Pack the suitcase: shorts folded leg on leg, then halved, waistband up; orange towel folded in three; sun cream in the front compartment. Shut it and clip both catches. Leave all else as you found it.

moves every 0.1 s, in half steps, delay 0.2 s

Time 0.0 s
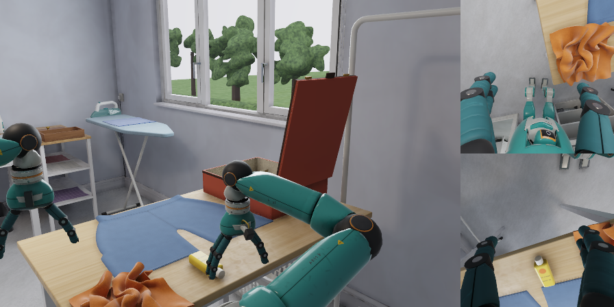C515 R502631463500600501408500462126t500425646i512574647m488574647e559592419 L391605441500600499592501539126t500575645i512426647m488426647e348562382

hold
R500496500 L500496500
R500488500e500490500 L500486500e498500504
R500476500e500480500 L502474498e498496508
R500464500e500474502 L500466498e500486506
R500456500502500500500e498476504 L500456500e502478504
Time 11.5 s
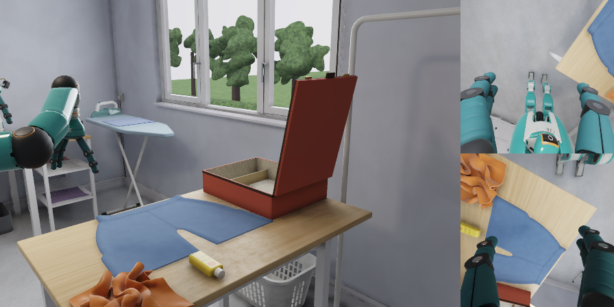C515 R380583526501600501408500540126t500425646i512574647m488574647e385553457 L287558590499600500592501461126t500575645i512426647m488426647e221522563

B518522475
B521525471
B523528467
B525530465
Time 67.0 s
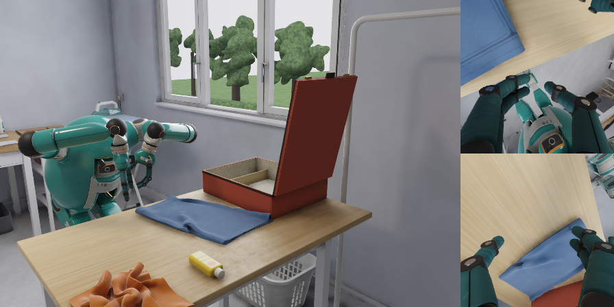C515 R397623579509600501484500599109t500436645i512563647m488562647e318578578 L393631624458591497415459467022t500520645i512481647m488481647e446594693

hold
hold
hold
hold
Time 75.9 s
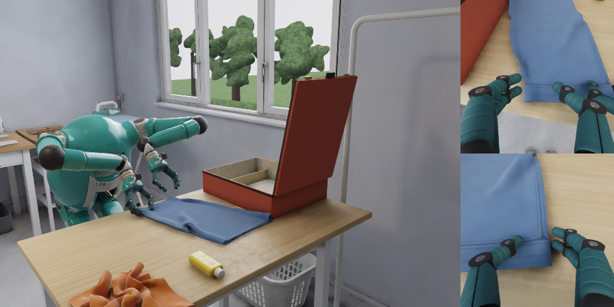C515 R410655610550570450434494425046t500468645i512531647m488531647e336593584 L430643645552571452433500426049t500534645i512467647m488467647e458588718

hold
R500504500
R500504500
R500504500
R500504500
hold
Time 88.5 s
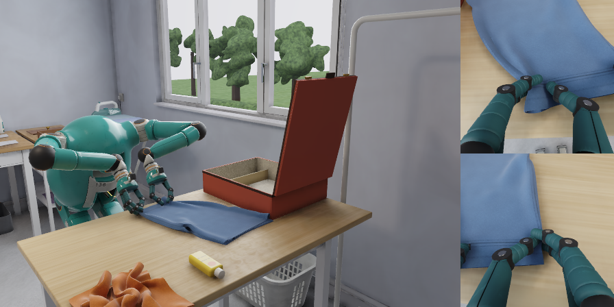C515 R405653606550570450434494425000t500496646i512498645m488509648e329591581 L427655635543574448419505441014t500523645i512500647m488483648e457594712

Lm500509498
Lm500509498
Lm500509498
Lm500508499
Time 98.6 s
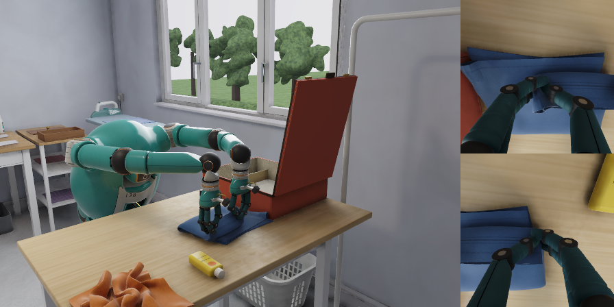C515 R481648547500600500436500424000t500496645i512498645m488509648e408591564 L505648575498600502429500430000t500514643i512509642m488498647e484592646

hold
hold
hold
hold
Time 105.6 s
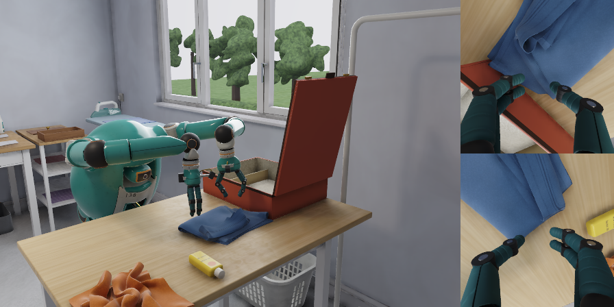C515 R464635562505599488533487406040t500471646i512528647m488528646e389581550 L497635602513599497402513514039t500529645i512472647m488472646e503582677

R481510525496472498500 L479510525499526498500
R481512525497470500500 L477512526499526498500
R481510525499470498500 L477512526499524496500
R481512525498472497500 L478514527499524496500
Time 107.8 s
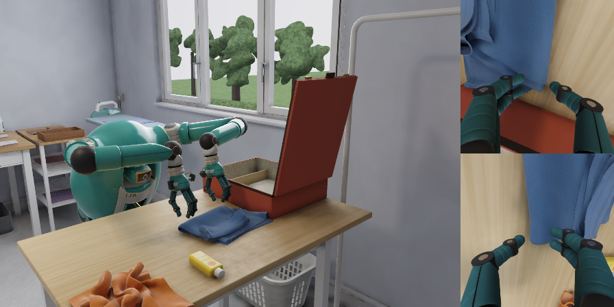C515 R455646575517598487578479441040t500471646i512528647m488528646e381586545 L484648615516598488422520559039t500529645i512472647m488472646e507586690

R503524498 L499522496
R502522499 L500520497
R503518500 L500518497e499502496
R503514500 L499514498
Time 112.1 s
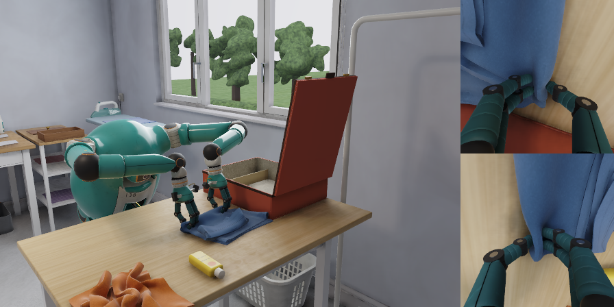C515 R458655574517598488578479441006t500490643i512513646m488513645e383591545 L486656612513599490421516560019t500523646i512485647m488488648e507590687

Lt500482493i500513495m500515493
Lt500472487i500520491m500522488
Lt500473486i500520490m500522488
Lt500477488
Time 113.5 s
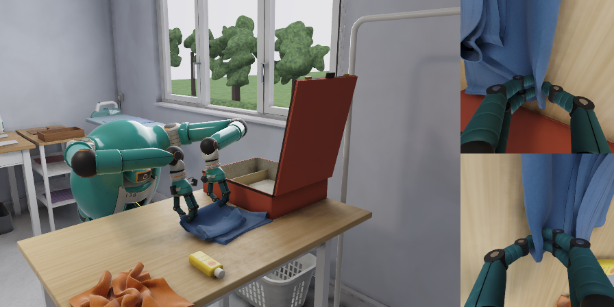C515 R458646572520597485578475442005t500490643i512512646m488512645e381586545 L486647611519597486422524558005t500514643i512491645m488493646e506585687

R504460492493500491500 L505460493493500491500
R505460491491500489500 L508460491491500489500t500478489i500518491m500521489
R507460489490502487500 L510462490490502487500
R508460488490502487500 L510462487490502487500
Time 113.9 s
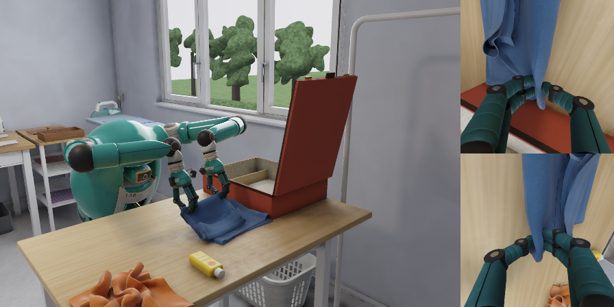C515 R459637570526595481576468444005t500490643i512512646m488512645e379582545 L487638609526595481424532556005t500514643i512491645m488493646e505581687

R510462487491500489500t500522488 L510462487490500487500t500478489
R510462487491500489500 L512462486492500486500
R510462487490502487500 L513464487492502486500
R508464488490502487500 L512464486490502487500e497480505
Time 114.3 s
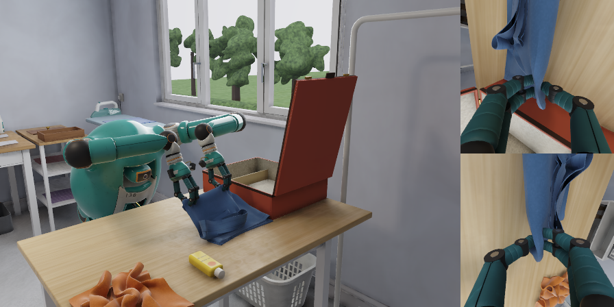C515 R461627567535590473572456446004t500491643i512512646m488513645e377578545 L490628605536590473428545554004t500513643i512491645m488493646e505578687

R508464488490502487500 L510462487490502487500
R508462488490502487500 L510462487490502487500
R508462488490502487500e491482502 L511464488490502487500
R508462488490502487500e492480503 L513464487490502487500
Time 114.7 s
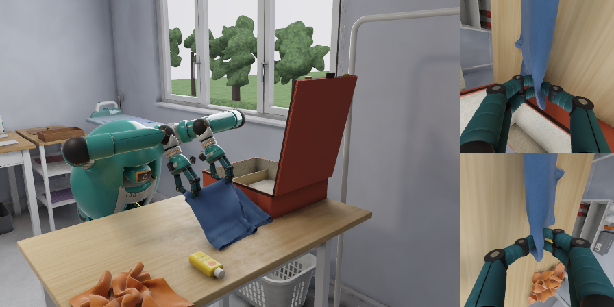C515 R463620565542584467567447449004t500491643i512513646m488513646e376576545 L493621603543584467433554552004t500513643i512490645m488493646e504574687

R508462488490502487500 L512462486490502487500
R508464488490502487500 L512464486490502487500
R507466489490502487500 L510468487491502489500
R504470489491502489500 L507470489493502491500t500478489
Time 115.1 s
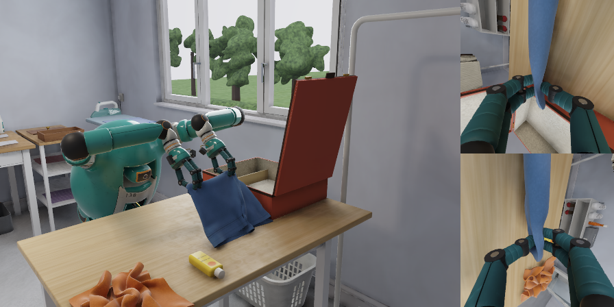C515 R466611562550577460560436452004t500491643i512513646m488512645e375572545 L496613599550576460440564548004t500513643i512490645m488493646e503572688

R501476492494500492500 L504476492494502492500
R501482494495500494500 L502482493495500494500
Rm500482491
L497496500499500498500
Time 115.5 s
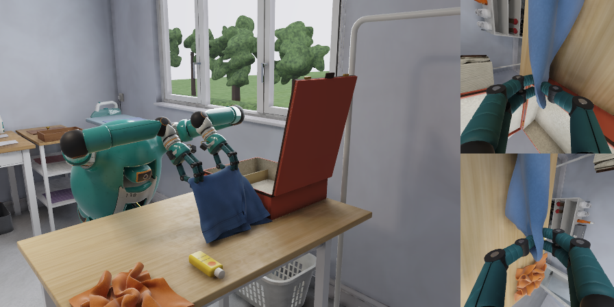C515 R468606560554571456556430455004t500491643i512513646m488512645e374571546 L498608597554572456445570545004t500513643i512491645m488493646e503571688

R497498500 L497496502
hold
hold
hold
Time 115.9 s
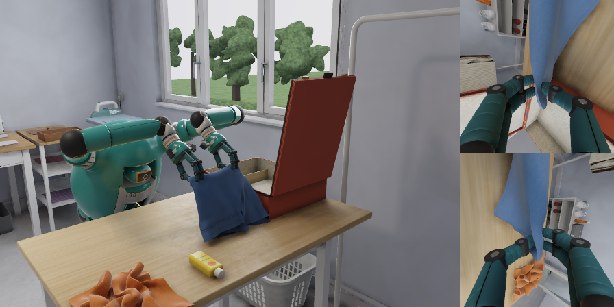C515 R468606560555571455555429456004t500491643i512513646m488512645e374571546 L498608597555571456445570545004t500513643i512491645m488493646e503571688

hold
hold
hold
hold
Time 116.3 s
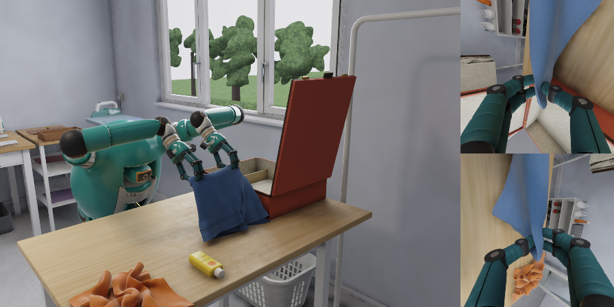C515 R468606560555571455555429456004t500491643i512513646m488512645e374571546 L498608597555571456445570545004t500513643i512491645m488493646e503571688

hold
hold
hold
hold
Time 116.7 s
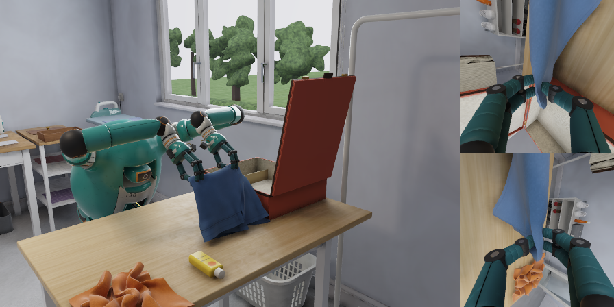C515 R468606560555571455555429456004t500491643i512513646m488512645e374571546 L498608597555571456445570545004t500513643i512491645m488493646e503571688

hold
hold
hold
hold
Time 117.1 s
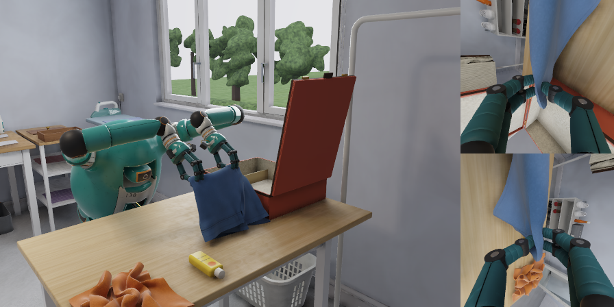C515 R468606560555571455555429456004t500491643i512513646m488512645e374571546 L498608597555571456445570545004t500513643i512491645m488493646e503571688

hold
hold
hold
hold
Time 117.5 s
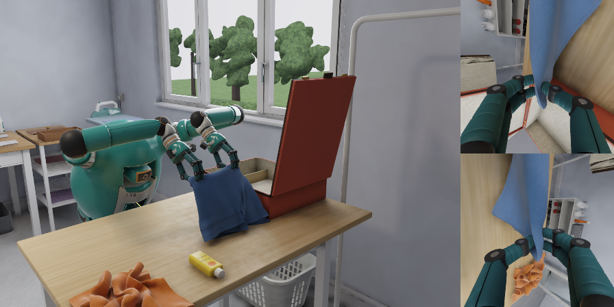C515 R468606560555571455555429456004t500491643i512513646m488512645e374571546 L498608597555571456445570545004t500513643i512491645m488493646e503571688

hold
hold
hold
R497494500 L497494500
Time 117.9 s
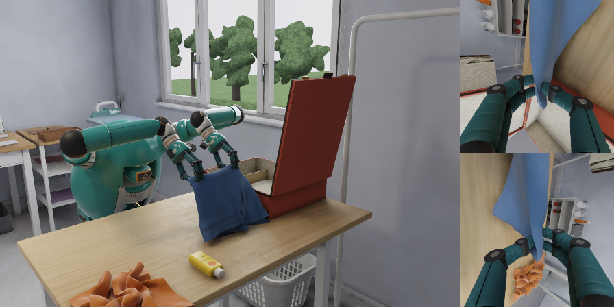C515 R468606560555571455555429456004t500491643i512513646m488512645e374571546 L498608597555571456445570545004t500513643i512491645m488493646e503571688

R497486500e500496500 L496484501e500496500
R496472501e500488500 L497470502e500488500
R496456501499500498500e500476503 L496456501497500500500e498478501
R496446501e500470503 L494444502t500477488e496470501
R496446501e499466506 L495440504499500498500i500518491m500521489e494464502
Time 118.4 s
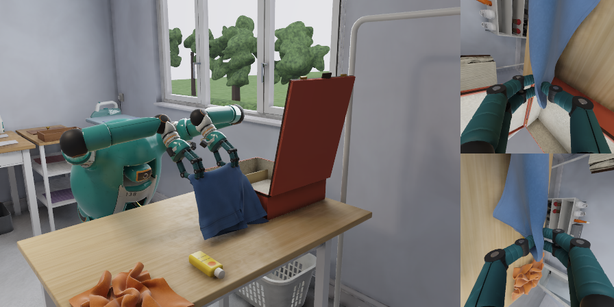C515 R468602560555571455555429456004t500491643i512513646m488512645e374568546 L498604597555571456445570545004t500514643i512491645m488494646e503568688

R498452501e498464507 L497446502e494462502
R497456502499500498500e498462507 L497448502499500498500i500518491m500521489e492460503
R497450502e495454509 L497440502t500475487e489450506
R497454502e493452511 L497444502e489450509
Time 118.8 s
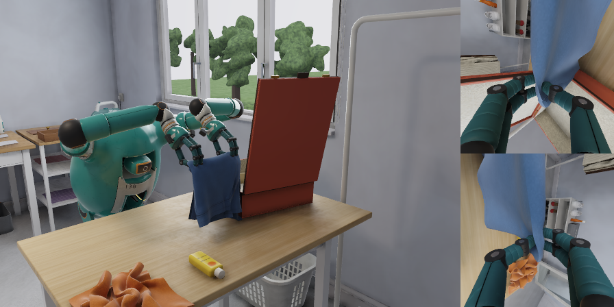C515 R467590560555570455555429456004t500491643i512513646m488512645e373560547 L498593597555571455445571545005t500516644i512492645m488495646e501561688

R497462502e495460509 L498456504499500498500e491458507
R498468501e495466509 L500464503e491464507
R498464501499500498500e493466511 L498460501499500498500e489464506
R497458502e491458515 L497452502e485456507
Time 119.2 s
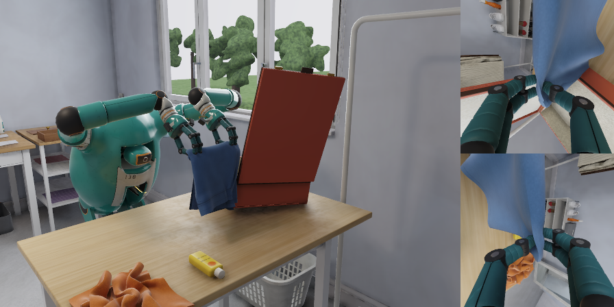C515 R467580560555570455554428456004t500491643i512513646m488512645e371551549 L498582597555570455446572544004t500516645i512493645m488496646e499551690

R497454502e488448520 L497450502e482446512
R498460501e488450520 L497454502e479448512
R500468500e489460522 L497466502e479458512
R499476498e487462526 L500472500e474460513
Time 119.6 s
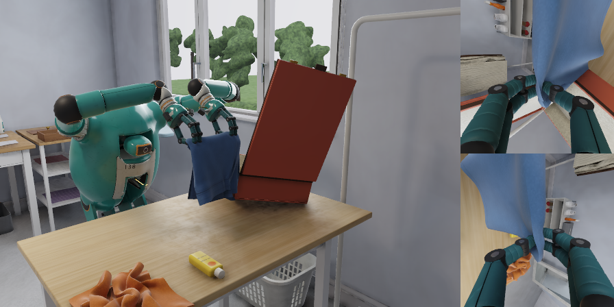C515 R467570560556569454554428457004t500491643i512513646m488512645e369541553 L497572597556569455446572544004t500516645i512493645m488496646e495541692

R502484499501500502500e485464530 L502478499500500500500e470462514
R500502497502500503500e493484521 L502496499502500503500e479482506
R502516496 L502512499
R502516496501500502500
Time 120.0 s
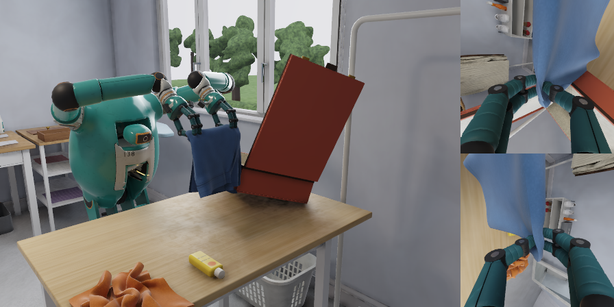C515 R467566560555570455554429456004t500491643i512513646m488512645e367534559 L498568597555570455445571544004t500516645i512493645m488496646e490534694

L500494500
R497484502 Lt500473486
hold
hold
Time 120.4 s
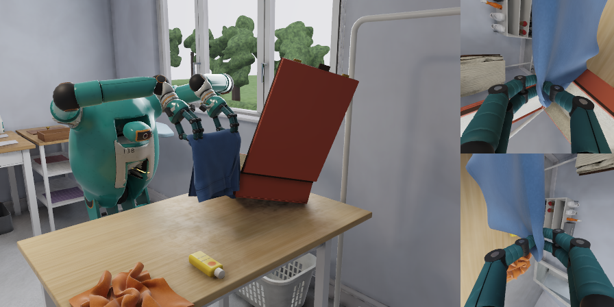C515 R468569559554571455555430455004t500491643i512513646m488512645e367535558 L499571596554571456445570545004t500516645i512493645m488496646e490535693

hold
hold
hold
hold
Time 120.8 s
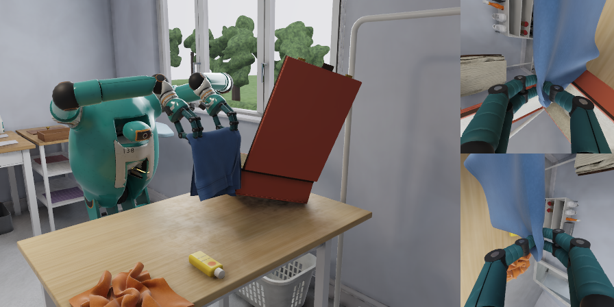C515 R468569559554571455555430455004t500491643i512513646m488512645e367535558 L498571596554571456445570545004t500516645i512493645m488496646e490535693

E511500
E529500
E542500
E538500
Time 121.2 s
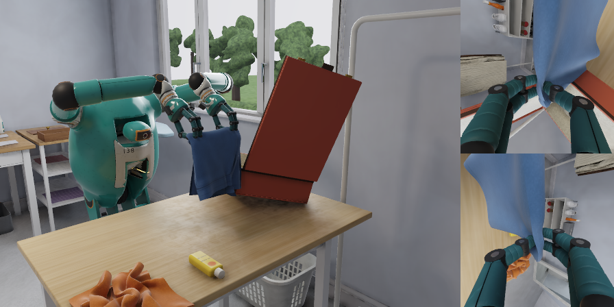C515 R468569560554571455555429455004t500491643i512513646m488512645e367535558 L498571596554571456445570545004t500516645i512494645m488496646e490535693

hold
hold
hold
hold
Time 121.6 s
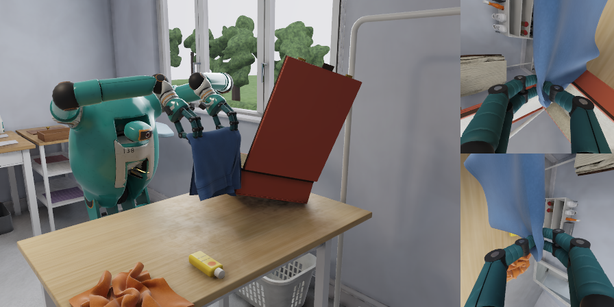C515 R468569560554571455555429455004t500491643i512513646m488512645e367535558 L498570597554571456445570545004t500516645i512494645m488496646e490535693

hold
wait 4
R502502499 L503498501
R506506499 L506502499
R510512497 L511508499
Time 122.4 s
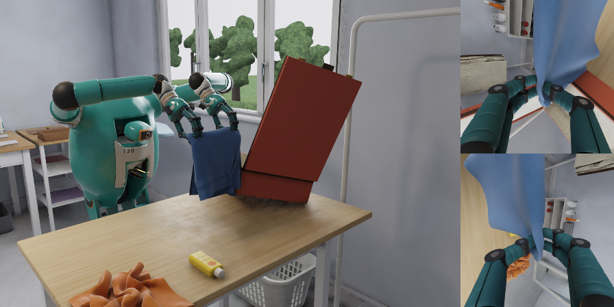C515 R468569559554571455555429456004t500491643i512513646m488512645e367535558 L499571596555571455445570545004t500516645i512493645m488496646e490535693

R513514495 L514510497
R516516496 L516510496
R518514495 L516510496
R518514495 L516510496
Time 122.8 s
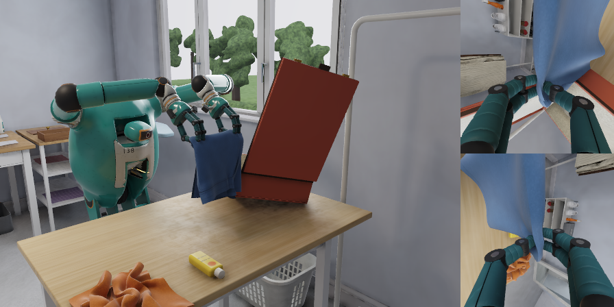C515 R471572559554571455555430455004t500491643i512513646m488512645e370537559 L502574595554571456445570545004t500516645i512493645m488496646e491537693

R517514498 L519510497
R517514498 L519510497
R516514496 L517510498
R516516496 L517510498
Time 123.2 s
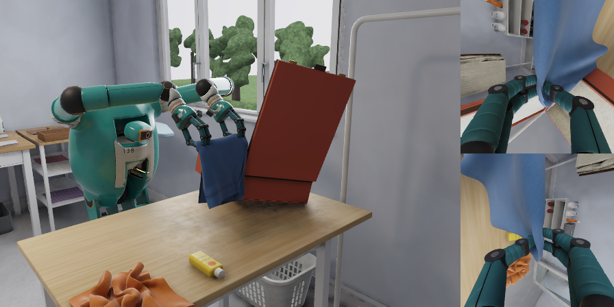C515 R476576557554571455555429455004t500491643i512513646m488512645e373539560 L506578594554571455445570545004t500516645i512493645m488496646e491540693

R519514497 L520508498
R519512497 L520508498
R519514497 L520510498m500520489
R519514497 L520510498
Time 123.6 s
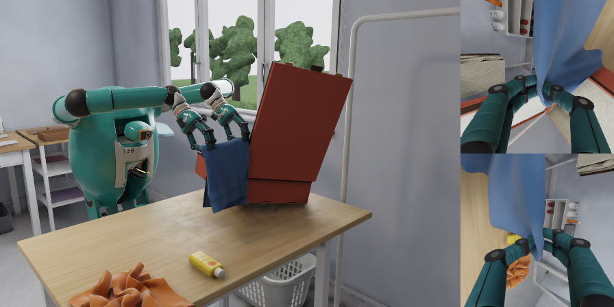C515 R480580556554571455555429455004t500491643i512513646m488512645e376541562 L510581593554571456445570545004t500516645i512493645m488496646e492542693

R518514499 L520510498
R518512499 L520506498i500517491
R519512497 L520508498
R519512497 L520508498
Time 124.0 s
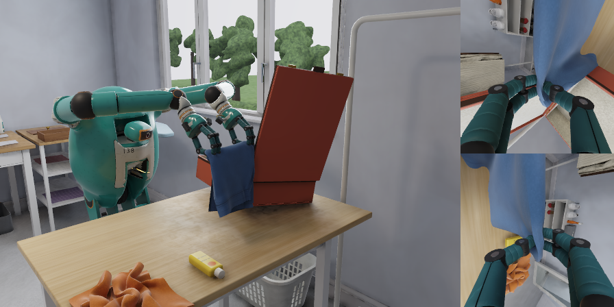C515 R484583556554571455555430455004t500491643i512513646m488512645e380544564 L514584593554571455445570545004t500516645i512493645m488496646e492544693

R520512498 L521508500
R520512498 L521508500
R520512498 L521508500
R519512501 L521506500
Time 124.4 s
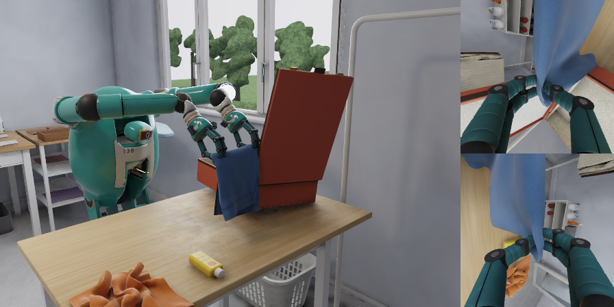C515 R489586555554571455555430455004t500491643i512513646m488512645e384546566 L519588592554571455444570545004t500516645i512494645m488496646e492546693

R521510500 L521506500
R521510500 L521506500
R518512499 L522506502
R518510499 L520506503501500497500
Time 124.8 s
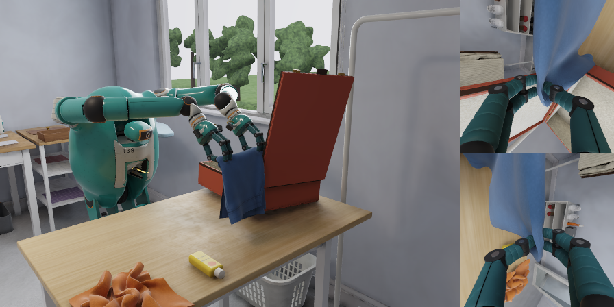C515 R494589555554571455555430455004t500491643i512513646m488512645e388548569 L524591592554571455444570545004t500516645i512494645m488496646e492547693

R516508500 L517504502
R512504501 L512500501
R507502501 L508498502
hold
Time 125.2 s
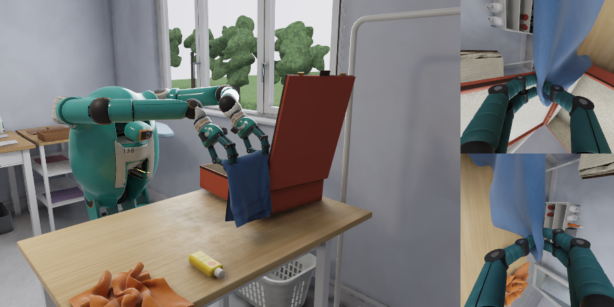C515 R497591555554571455555430455004t500491643i512513646m488512645e391549572 L527592592555571456445570545004t500516645i512494645m488496646e493549693

R500500500
hold
hold
hold
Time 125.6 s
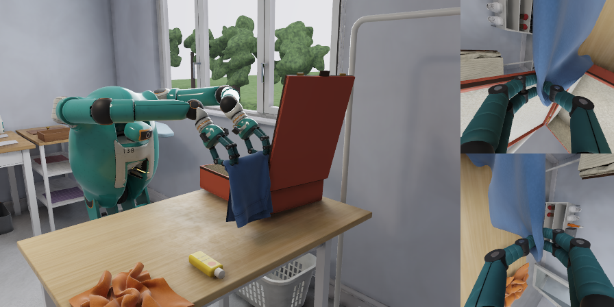C515 R498591555554571455555429455004t500491643i512513646m488512645e392549572 L528593592555571456445570545004t500516645i512494645m488496646e493549693

hold
R496496502
hold
hold
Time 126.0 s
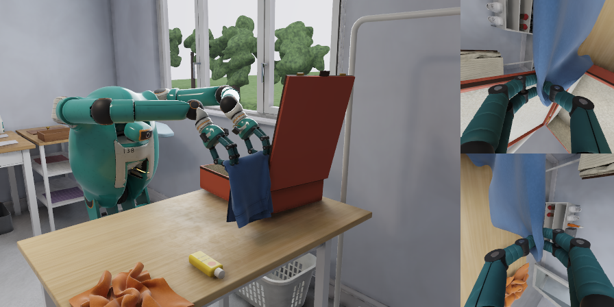C515 R497591555554571455555429455004t500491643i512513646m488512645e392549572 L528593592555571456445570545004t500516645i512494645m488496646e493549693

hold
hold
hold
hold
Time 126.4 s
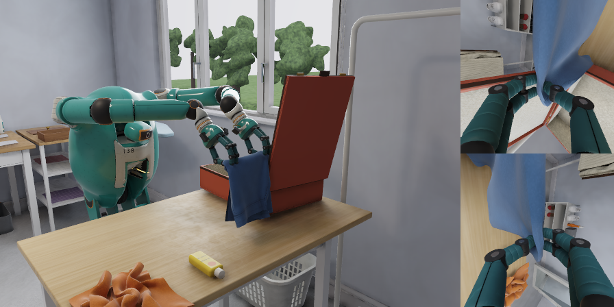C515 R497591555554571455555429455004t500491643i512513646m488512645e391549572 L528593592555571456445570545004t500516645i512494645m488496646e493549693

hold
hold
hold
hold
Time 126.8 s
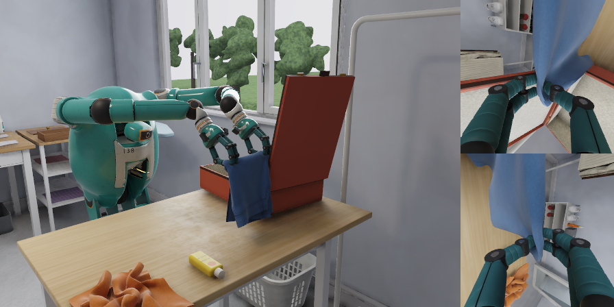C515 R497591555554571455555429455004t500491643i512513646m488512645e391549572 L528593592555571456445570545004t500516645i512494645m488496646e493549693

hold
hold
hold
R498502501 L499494503
R498504501 L497498504
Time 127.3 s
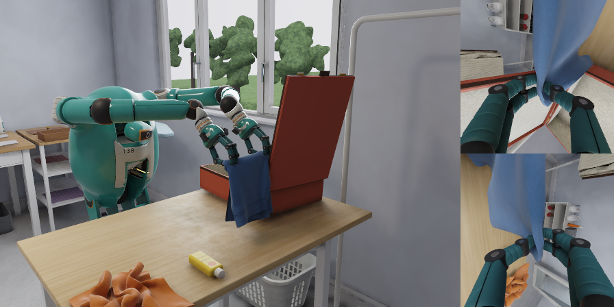C515 R497591555554571455555429455004t500491643i512513646m488512645e391549572 L528593592555571456445570545004t500516645i512494645m488496646e493549693

R496510502 L497502504
R496512502 L497506504
R497512499 L496508502
R498510501 L496506502
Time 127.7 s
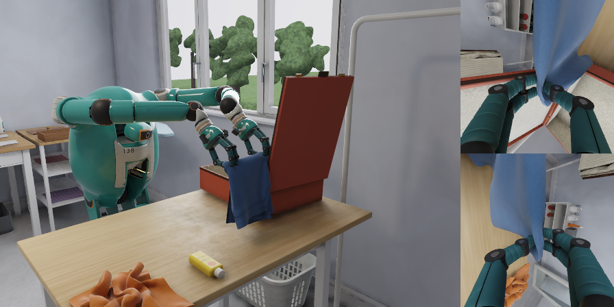C515 R497594555554571455555429455004t500491643i512513646m488512645e391550572 L528595592555571456445570545004t500516645i512494645m488496646e493550693

R496512502 L497506504
R496514502 L497506504
R496514502 L497508504
R496512502 L497510504
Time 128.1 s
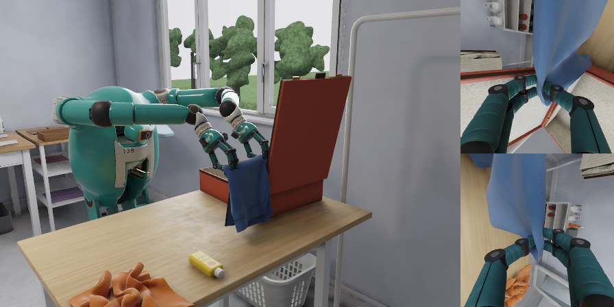C515 R497597555554571455555429455004t500491643i512513646m488512645e391552571 L527597592555571455445571545004t500516645i512494645m488496646e493551693

R498512501 L496512505
R498512501 L496514505
R498512501502500499500 L497514504500500500500
R498510501 L497510504
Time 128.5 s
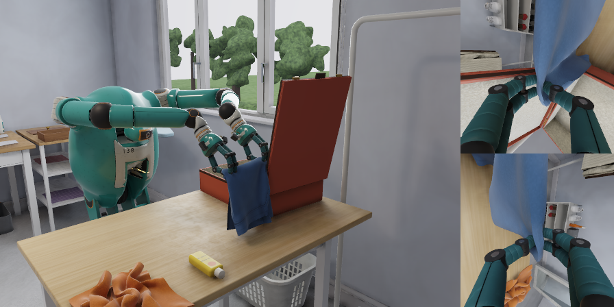C515 R496599555554571455555429455004t500491643i512513646m488512645e391553571 L527600592555571455445571545004t500516645i512493645m488496646e493552693

R497506499 L497508504
R499502498 L499506503
hold
R500498500
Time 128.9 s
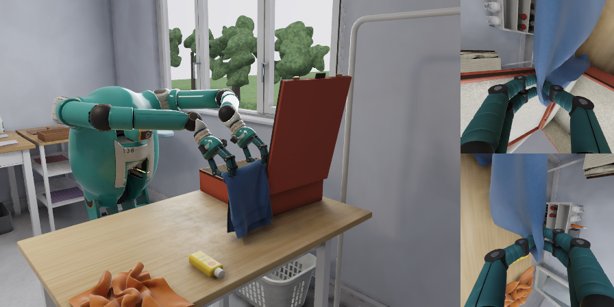C515 R496601555555571456555430455004t500491643i512513646m488512645e391555571 L526602593555571455445571545004t500516645i512493645m488496646e493553693

hold
hold
L500498500
hold
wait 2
